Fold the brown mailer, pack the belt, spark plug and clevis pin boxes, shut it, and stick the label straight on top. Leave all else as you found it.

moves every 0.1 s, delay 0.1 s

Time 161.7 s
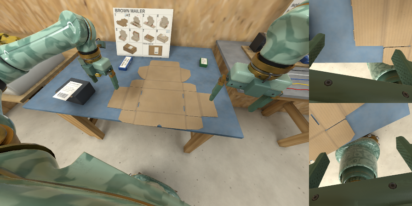C554 R563570302500600500593500463110e612506249 L443583339500600501593500463110e383545300

hold
R500497499 L500497499
R500492499e499495498 L500492499e499490498
R500485499501500500500e498488496 L500485499e499482497
R499479498e496482495 L499479498501500500500e500478496
R499475498e495479495 L499475499e500476496
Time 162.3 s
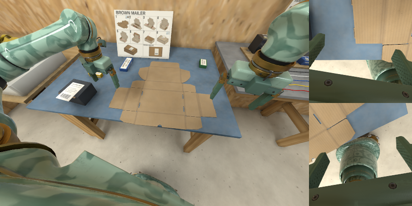C554 R564570304500600501593500463110e613508250 L443582341500600501593500463110e384545302

R499471499e494477495 L500471500e501473497
R500474500e494478495 L500474500e501474497
R500477500e495479496 L500477499e501477497
R500479499e495479496 L500479499e501478497
R500479500e495479496 L500480499e501478497
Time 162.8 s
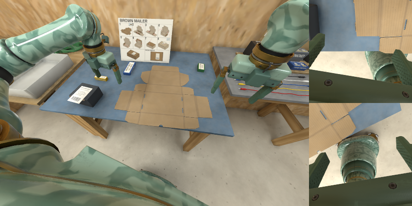C554 R566568309500600501593500463110e612508253 L445581346500600501593500463110e387544306

R500479500e495479497 L500478500e501477497
R500478500e495479497 L500477500e501476497
R500479500e495479497 L500478500e501476497
R500479499e495479497 L500479500e501477498
R500482500e496482498 L500482500e501480498
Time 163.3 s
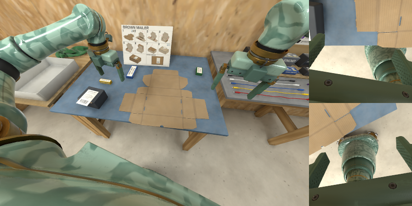C554 R568569314500600501593500463110e611509256 L447582351500600501593500463110e389543309

R500483500e496483498 L500483500e501480498
R500487500e497486499 L500487500e501481498
R500492500499500500500e498490500 L500492500500500500500e501486498
Le500493499
hold
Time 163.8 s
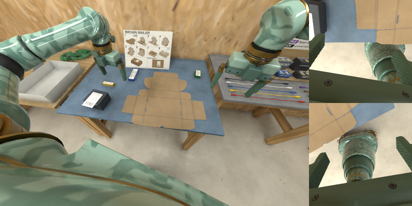C554 R569571318500600500593500463110e611509259 L449584355500600501593500463110e391542312

R501500500
hold
hold
B501500501
B504501504
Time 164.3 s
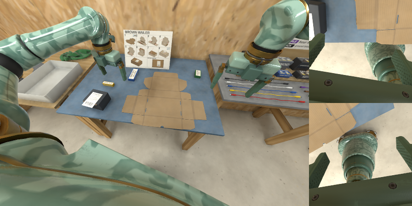C554 R570571318500600500593500463110e610509258 L449584355500600501593500463110e391541311

B509503508
B513504513
R499500501 B517505517
B520507519
B522507521
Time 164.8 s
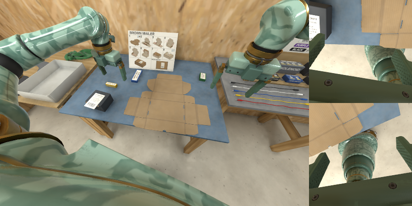C554 R570571318500600500593500463110e611509256 L449584355500600501593500463110e392541311

B523507523
B523507523
B522507521
B520507519
B517506516
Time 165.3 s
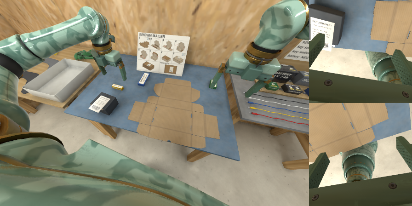C554 R569571318500600500593500463110e610509258 L449584355500600501593500463110e391541311

B514504513
B509502509
hold
hold
hold
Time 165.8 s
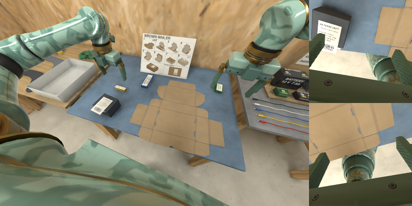C554 R569571318500600500593500463110e610509258 L449584354500600501593500463110e391541311

hold
hold
hold
R498500499500500501500
R494501499500499503500
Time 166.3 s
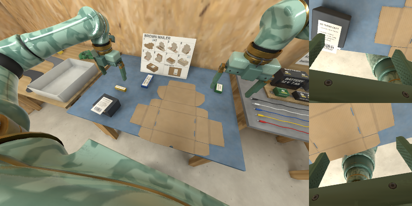C554 R569571318500600500593500463110e610509258 L449584355500600501593500463110e391541311

R489502500501499506500
R484503500501499508500e502504500
R480504499501499510500e503505499
R475504498501499513500e503507500
R470503499501500516500e504512501
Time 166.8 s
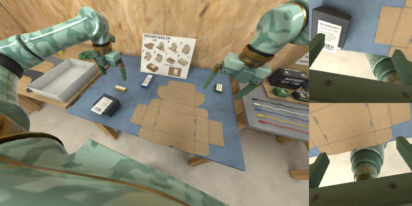C554 R563573318488599501593512465110e611512259 L449584355500600501593500463110e391541311

R466500499501500519500e505513500
R463497499501501521500e506514499
R460493499501503523500e506515499
R458488499501505526500e508518497
R458483501500507528500e508521497
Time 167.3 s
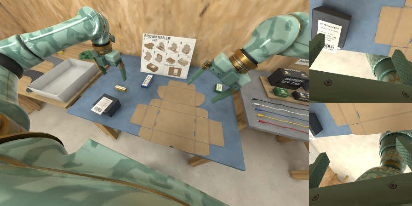C554 R541572317450586504580548463110e614518259 L449584355500600501593500463110e391541311

R460477503499509530500e507520497
R464471505498511532500e507521496
R469466508497514533500e508523494
R476462513495517534500e508526493
R487459518493519535500e507527493
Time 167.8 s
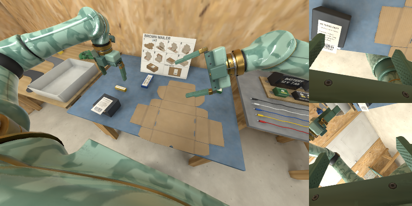C554 R523560320415551514538578450110e617529258 L449584355500600501593500463110e391541311

R498460522490522535500e507527492
R509464526487524534500e507528490
R521472530484526534500e506527489
R532482531481528532500
R541495532477529530500
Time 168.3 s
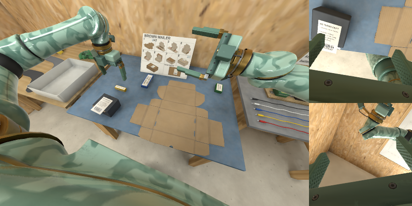C554 R525539335415498553457561433110e621542253 L449584355500600501593500463110e391541311

R548509530474530529500
R552524525470530529500e503528484
R554538518466529529500e501528484
R552550511462528530500e500525486
R548557505460529534500
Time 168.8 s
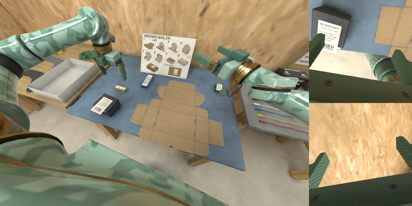C554 R552552348457505590410488458110e623556245 L449584355500600501593500463110e391541311

R541558500461530538500
R532552496466530539500
R525544495471529538500e493512503
R519537495475529536500e493508506
R515532495478530534500e492508507
